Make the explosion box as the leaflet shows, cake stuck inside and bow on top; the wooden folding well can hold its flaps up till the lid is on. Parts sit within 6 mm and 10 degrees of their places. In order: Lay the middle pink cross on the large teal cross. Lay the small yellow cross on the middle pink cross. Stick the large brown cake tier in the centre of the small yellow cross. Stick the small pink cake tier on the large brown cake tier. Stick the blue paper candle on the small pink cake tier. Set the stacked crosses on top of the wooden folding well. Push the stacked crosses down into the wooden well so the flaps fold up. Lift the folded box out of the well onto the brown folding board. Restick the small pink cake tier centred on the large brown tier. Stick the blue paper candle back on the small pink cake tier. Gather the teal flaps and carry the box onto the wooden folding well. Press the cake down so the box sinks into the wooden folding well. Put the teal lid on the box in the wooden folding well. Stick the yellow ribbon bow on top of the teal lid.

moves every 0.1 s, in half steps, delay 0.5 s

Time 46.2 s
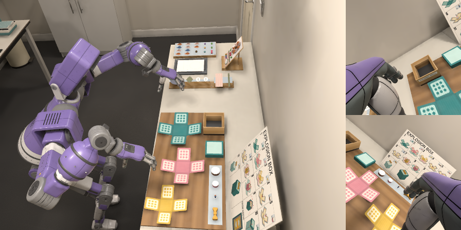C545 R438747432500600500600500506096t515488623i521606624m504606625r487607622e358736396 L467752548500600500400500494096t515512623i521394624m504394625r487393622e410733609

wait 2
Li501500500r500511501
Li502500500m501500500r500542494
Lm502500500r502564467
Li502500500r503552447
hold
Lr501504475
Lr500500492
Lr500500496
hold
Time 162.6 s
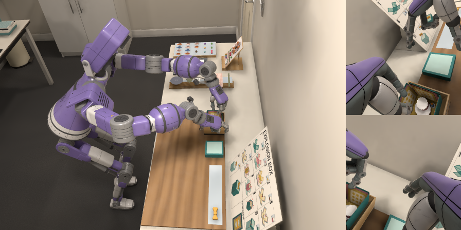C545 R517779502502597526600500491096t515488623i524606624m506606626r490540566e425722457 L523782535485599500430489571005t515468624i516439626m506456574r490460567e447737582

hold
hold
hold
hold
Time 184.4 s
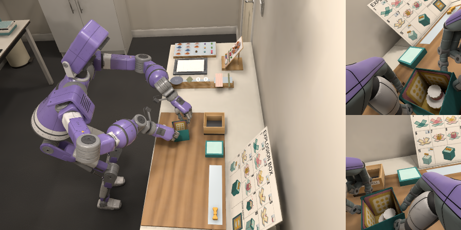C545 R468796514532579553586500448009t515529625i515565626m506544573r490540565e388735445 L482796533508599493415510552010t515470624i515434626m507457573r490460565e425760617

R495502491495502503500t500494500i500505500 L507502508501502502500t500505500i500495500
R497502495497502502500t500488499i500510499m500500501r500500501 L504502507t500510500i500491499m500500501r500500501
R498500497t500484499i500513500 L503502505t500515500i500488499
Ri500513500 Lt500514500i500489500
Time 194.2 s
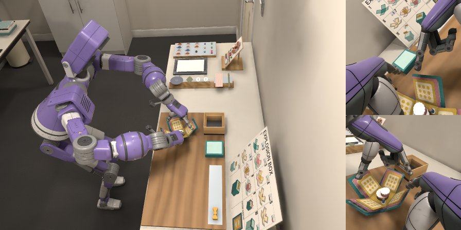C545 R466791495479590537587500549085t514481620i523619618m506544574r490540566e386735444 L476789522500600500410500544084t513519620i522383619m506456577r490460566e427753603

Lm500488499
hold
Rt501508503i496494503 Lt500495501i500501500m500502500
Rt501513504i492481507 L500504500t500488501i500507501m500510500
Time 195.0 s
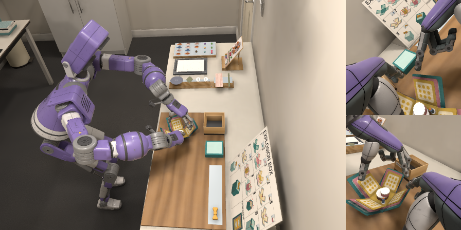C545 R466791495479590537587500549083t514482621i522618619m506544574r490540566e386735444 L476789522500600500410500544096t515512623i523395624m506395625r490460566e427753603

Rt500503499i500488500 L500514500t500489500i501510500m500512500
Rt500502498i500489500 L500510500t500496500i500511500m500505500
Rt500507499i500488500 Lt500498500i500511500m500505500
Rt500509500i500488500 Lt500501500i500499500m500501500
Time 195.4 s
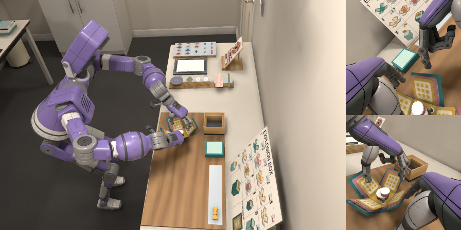C545 R466791495479590537587500549053t515500626i515594625m506544574r490540566e386735444 L476792522500600500410500544070t515494625i523407626m506410625r490460566e427755603

Rt500510500i500493500 Lt500488499i500503500m500507499r500500498
Rt500510500i500495500 Lt500499500i500503500m500502500r499500500
Rt500510500i500497500 Lt500492499i499508499m500505499r500500499
Rt500506500i500499500 Lt501481496i499514498m500510498r500500497
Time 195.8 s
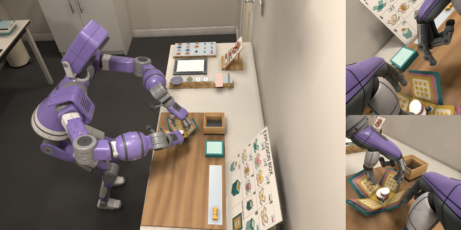C545 R466791495479590537587500549040t515506625i515579626m506544574r490540566e386735444 L476794522500600500410500544050t515485624i524419626m506420625r490460566e427756603

Rt500507499i501490498m500500499r500500499 Lt500503500i500501500m501499500r500500501
Rt501518495i502479494m500500497r500500497
Rt500501500i500499500m500500501r500500501 Lt499514502i501493501r500500502
Rt500499501i499508502r500500501 Lm500497501
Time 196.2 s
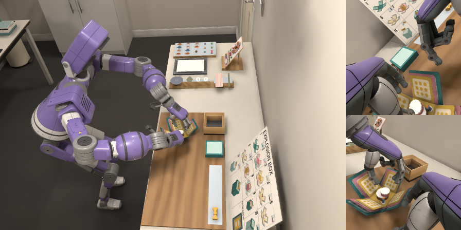C545 R466791495479590537587500549024t515518625i515571626m507544574r490540566e386735444 L476794522500600500410500544041t515480624i524423626m506425625r490460566e427756603

Rt499493502 L500506500i500499500e501494502
L500518500
L501530502
L500538500
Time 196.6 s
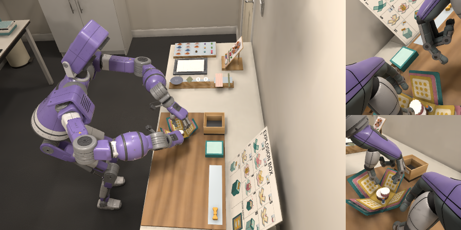C545 R466791495479590537587500549003t516531622i516556622m507543572r490540564e386735444 L476794522500600500410500544041t515481624i524425626m507425625r490460566e427756603

L500538500
L500532500
L498522501
L500510500
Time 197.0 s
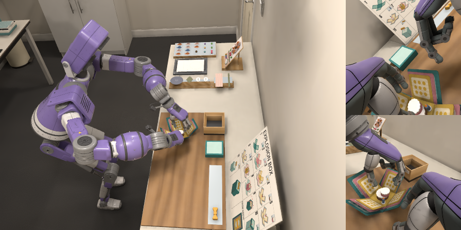C545 R466791495479590537587500549017t515524624i515569626m507544575r490540566e386735444 L476798522500600500410500544044t515483624i524424626m507423625r490460566e426757603

hold
hold
hold
Lt500494500i500505500m500505500
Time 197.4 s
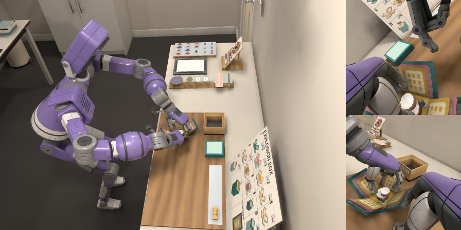C545 R466791495479590537587500549017t515524624i515569626m507544575r490540566e386735444 L476804522500600500410500544044t515483624i524424626m507423625r490460566e426760603

Lt500489500i500511500m500511500
Lt500488500i500512500m500512500
Lt500496499i500502499m500502499
Lt500501500i500502500m500502500
Lt500499500i500503500m500502500
Lt500494499i499506499m500505499r500500498
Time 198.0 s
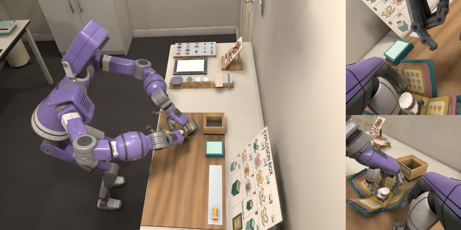C545 R466791495479590537587500549017t515524624i515569626m507544575r490540566e386735444 L476805522500600500410500544039t515480624i524426626m507426625r490460566e426761603

Lt501492499m500505499r500500497
L498500501t501492498i499504499
L497500502r500500497
L497500502r500500497
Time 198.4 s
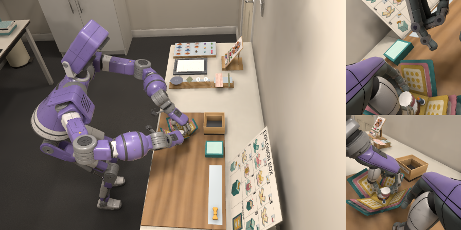C545 R466791495479590537587500549017t515524624i515569626m507544575r490540566e386735444 L476805522500600500410500544026t515474624i524433625m507433625r490460566e426761603

L498500504
L496500505r500500497
L496500505
L497500502
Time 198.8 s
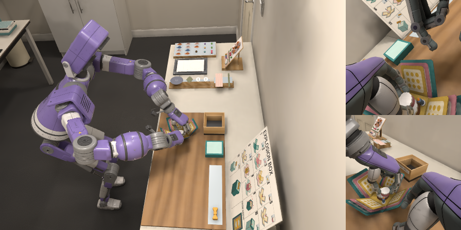C545 R466791495479590537587500549017t515524624i515569626m507544575r490540566e386735444 L476805522500600500410500544022t515473624i523435625m507436625r490460563e426761604

Lt500493499r500499499
hold
hold
Li500504499r500499499
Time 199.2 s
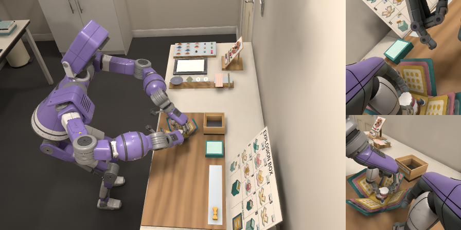C545 R466791495479590537587500549017t515524624i515569626m507544575r490540566e386735444 L475805523500600500410500544022t515472624i523435626m507435625r490460560e426761605

L498500501
L496500500
L494500501
L494500501
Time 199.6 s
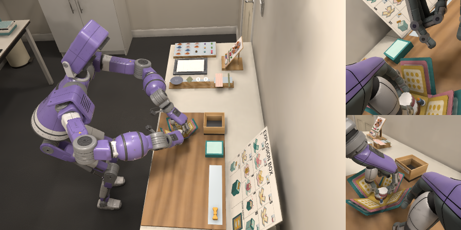C545 R466791495479590537587500549017t515524624i515569626m507544575r490540566e386735444 L475805523500600500410500544022t515472624i523435626m507435625r490459558e426761605

L494500501
L494500501
L492500502
L494500501
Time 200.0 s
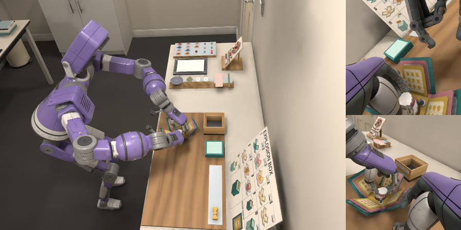C545 R466791495479590537587500549017t515524624i515569626m507544575r490540566e386735444 L474805523500600500410500544022t515472624i524435625m507435625r490458557e426761605

L496500500
hold
L498500501
hold
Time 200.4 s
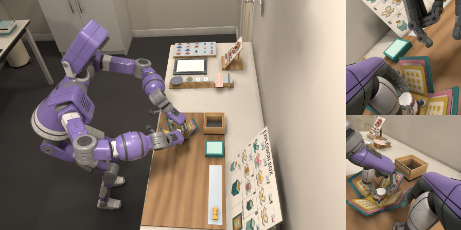C545 R466791495479590537587500549017t515524624i515569626m507544575r490540566e386735444 L473805524500600500410500544022t515472624i524435625m507435625r490458557e426761606

hold
hold
L503500498
L505500497
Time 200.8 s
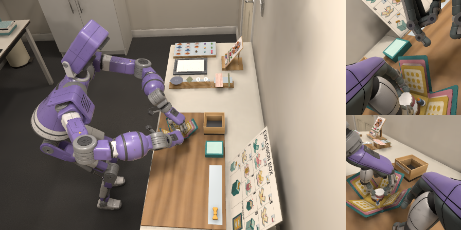C545 R466791495479590537587500549017t515524624i515569626m507544575r490540566e386735444 L472805524500600500410500544022t515472624i524435625m507435625r490458557e425762607

L505500497
L506500499
L506500499
L505500497
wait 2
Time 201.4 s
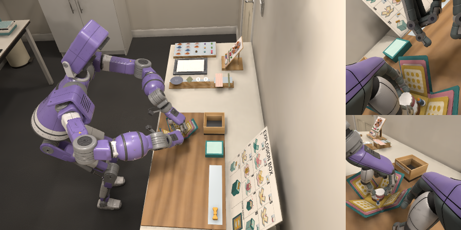C545 R466791495479590537587500549017t515524624i515569626m507544575r490540566e386735444 L472805524500600500410500544022t515472624i524436625m507435625r490458557e425761606

hold
Lt501496499i500502499m500502499
Lt501500500i500501500m500501500
Lt500501500i500499500m500499500
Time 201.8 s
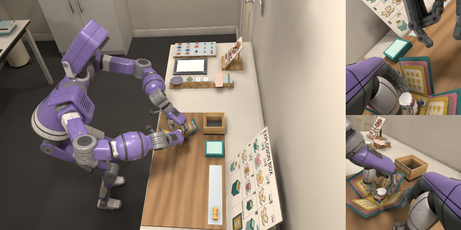C545 R466791495479590537587500549017t515524624i515569626m507544575r490540566e386735444 L473805523500600500410500544022t515472624i524436625m507435625r490458557e425761605

Lt500502500i500498500m500498500
Lt500502500i500497500m500497500
Lt500503500i500497500m500497500
Lt500507500i500492500m500491500r500501503
Lt500508500i500491500m500491500r500501505
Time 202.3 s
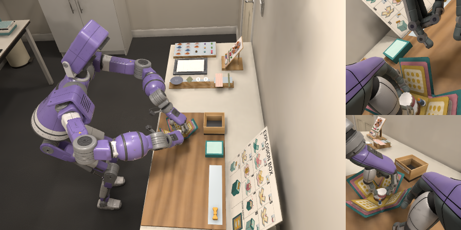C545 R466791495479590537587500549017t515524624i515569626m507544575r490540566e386735444 L473805523500600500410500544025t515474625i524434625m507434626r490458557e425761605

Lt500506500r500502506
Lr500501505
Lr500500504
hold
hold
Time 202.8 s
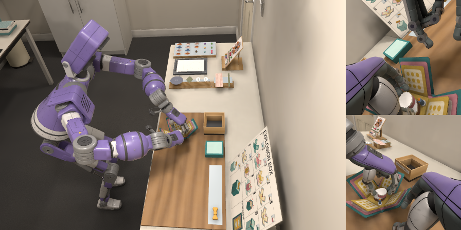C545 R466791495479590537587500549017t515524624i515569626m507544575r490540566e386735444 L473805523500600500410500544039t515480625i524427625m507426626r490459560e426761605

L500498500i499500500
L500492500
L500484500
L500474500
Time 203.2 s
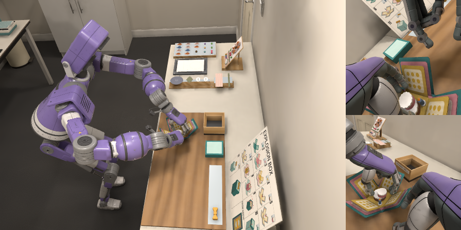C545 R466791495479590537587500549017t515524624i515569626m507544575r490540566e386735444 L473805523500600500410500544045t515483625i524424626m507423626r490459566e426761605

L499458503498500501500
L500458507491498505500e505480516
L502468511482494509500
L502482515474494511500
L501486521468492512500
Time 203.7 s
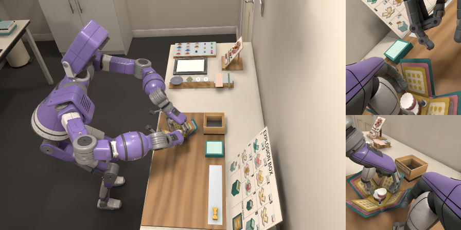C545 R466791495479590537587500549017t515524624i515569626m507544575r490540566e386735444 L473802523500600500410500544045t515483625i523423626m507423626r490459566e426760605

L501488521466492513500
L501488521464492514500
L500488519466492513500
L500488519469492514500
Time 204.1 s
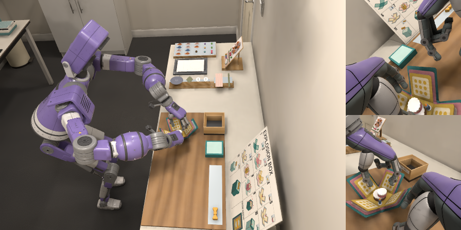C545 R466791495479590537587500549017t515524624i515569626m507544575r490540566e386735444 L473795524496600491409500541045t515483625i523423626m507423626r490459566e426759611

L500490516476494510500
L501494509484496508500
L500498504490498503500
hold
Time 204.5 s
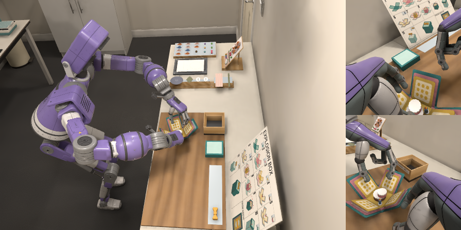C545 R466791495479590537587500549017t515524624i515569626m507544575r490540566e386735444 L473792528488593466407501536045t515483625i523423626m507423626r490459566e423765621

hold
hold
Li500499500m499501499
Lt500507501i499491502m499510495
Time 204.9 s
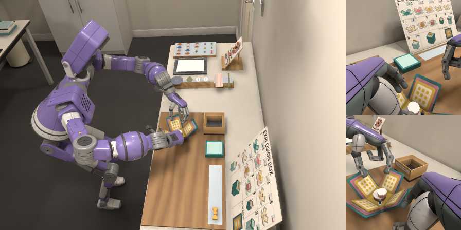C545 R466791495479590537587500549017t515524624i515569626m507544575r490540566e386735444 L473789530483585451405500532045t515483625i523423626m507423626r490459566e421769625

Lt500517501i496481501m498523480
Lt500525499i495475498m500530462
Lt500522497i494480496m501522458
Lt500514497i495489497m501510474
Lm500503489
Lm500500494
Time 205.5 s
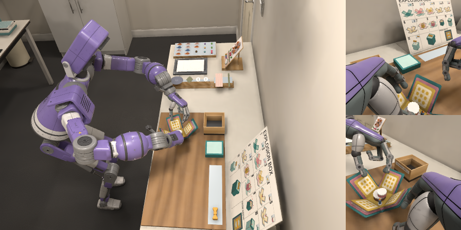C545 R466791495479590537587500549017t515524624i515569626m507544575r490540566e386735444 L473789530483585450405500532048t515486625i523418627m506429622r490459566e421769625

hold
hold
Lt500490502i500511502
hold
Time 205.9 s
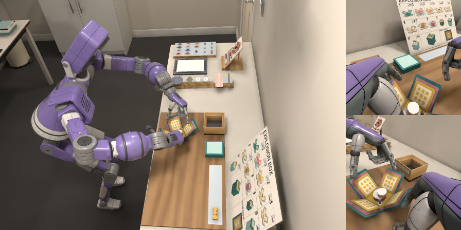C545 R466791495479590537587500549017t515524624i515569626m507544575r490540566e386735444 L473789530483585450405500532070t515511623i516395624m506457580r490459566e421769625

Lt500491501
Lt500495500i500505500
Lt500496500i500504500
Lt500495500i500504500
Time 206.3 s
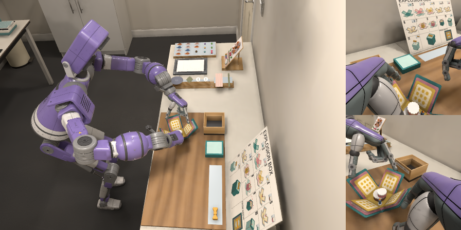C545 R466791495479590537587500549017t515524624i515569626m507544575r490540566e386735444 L473789530483585450405500532072t515512623i515395624m506456575r490459566e421769625

Lt500495500i500504500
Lt500495500i500504500
Lt500495500i500504500
Lt500495500i500504500
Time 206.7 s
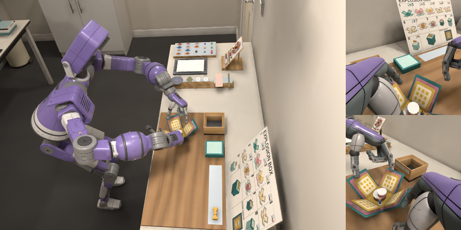C545 R466791495479590537587500549017t515524624i515569626m507544575r490540566e386735444 L473789530483585450405500532052t515499624i515409626m506456574r490459566e421769625

Lt500496500i500504500
Lt500496500i500504500
Lt500496500i500505500
Lt500496500i500505500
Lt500496500i500505500
Lt500497500i500505500
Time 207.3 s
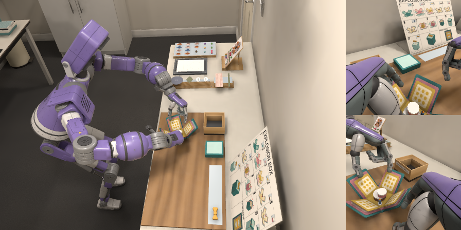C545 R466791495479590537587500549017t515524624i515569626m507544575r490540566e386735444 L473789530483585450405500532041t515492624i515415626m506456574r490459566e421769625

Lt500497500i500505500
Lt500496500i499505500
Lt500496500i499505500
Lt500496500i500505500
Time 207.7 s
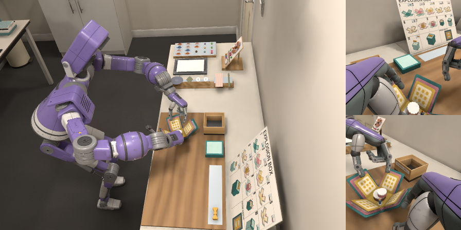C545 R466791495479590537587500549017t515524624i515569626m507544575r490540566e386735444 L473789530483585450405500532034t515487624i515421626m506456574r490459566e421769625

Lt500496500i500506500
Lt500496500i500506500
Lt500495500i500506500
Lt500495500i500506500
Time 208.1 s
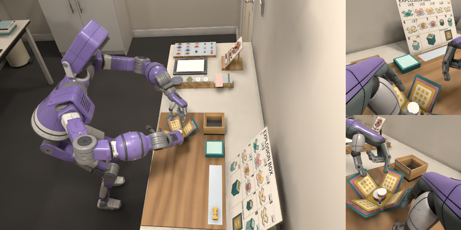C545 R466791495479590537587500549017t515524624i515569626m507544575r490540566e386735444 L473789530483585450405500532027t515483624i515426626m506456574r490459566e421769625

Lt500495500i500506500
Lt500495500i501506500
Lt500495500i501507500
Lt500495500i501506500
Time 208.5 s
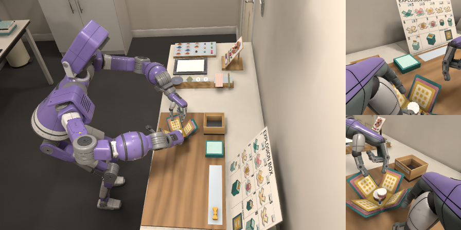C545 R466791495479590537587500549017t515524624i515569626m507544575r490540566e386735444 L473789530483585450405500532019t515479624i515433626m506456574r490459566e421769625

Lt500495500
Lt500495500
Lt500495500
Lt500495500
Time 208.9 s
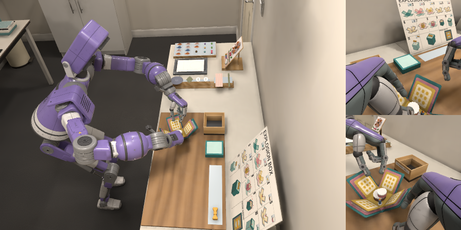C545 R466791495479590537587500549017t515524624i515569626m507544575r490540566e386735444 L473789530483585450405500532010t515473625i516440626m506456574r490459566e421769625

Lt500498499i500502499
Lt500493498i501507497m500500498r500500499
L500502500t500498500i499500500m501500500r500501500
L500504500m500500501
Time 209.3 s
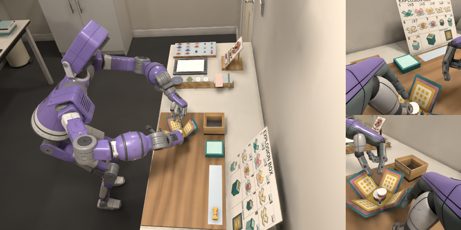C545 R466791495479590537587500549017t515524624i515569626m507544575r490540566e386735444 L473789530483585450405500532002t515467625i516444626m506456574r490459566e421769625

L500508500i499496501m500500501r500500501
L500510500
L500510500
L500508500
